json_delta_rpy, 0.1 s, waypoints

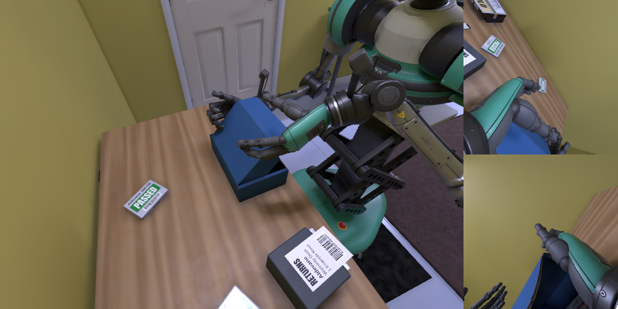R 576 -54 169, 47 84 28, 87 -50 5, 0, tips 64 96 80, 23 81 105, 5 84 111, -13 78 106, -32 68 91. L 563 101 259, 52 -83 -19, -71 -54 45, 96, tips 15 12 123, 21 -104 125, 4 -105 125, -13 -106 121, -28 -104 102. Base. Camera 721 427 552, -20 -65 -73, -93 35 -6

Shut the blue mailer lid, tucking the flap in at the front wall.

{"right": {"position": {"x": 1.2, "y": -0.3, "z": -3.4}, "rotation": {"roll": 0.2, "pitch": 0.6, "yaw": -0.1}, "thumb": {"thumb_x": 0.0, "thumb_y": 0.1, "thumb_z": -0.1}, "index": {"index_x": 0.0, "index_y": -0.1, "index_z": 0.0}, "middle": {"middle_x": 0.0, "middle_y": -0.1, "middle_z": 0.0}, "ring": {"ring_x": 0.1, "ring_y": 0.4, "ring_z": 0.4}, "little": {"little_x": -1.4, "little_y": 0.3, "little_z": -0.1}}, "left": {"position": {"x": -9.0, "y": -24.8, "z": -3.7}, "rotation": {"roll": 12.0, "pitch": -0.4, "yaw": -5.6}, "grip": 0.83, "thumb": {"thumb_x": 0.0, "thumb_y": -11.0, "thumb_z": 1.0}, "index": {"index_x": 0.0, "index_y": 15.0, "index_z": 1.0}, "middle": {"middle_x": 0.0, "middle_y": 12.0, "middle_z": 0.0}, "ring": {"ring_x": 0.0, "ring_y": 13.0, "ring_z": 0.0}, "little": {"little_x": 1.0, "little_y": 9.0, "little_z": 5.0}}, "base": {"forward": -0.1, "left": 0.0, "turn_left": 0.0}}
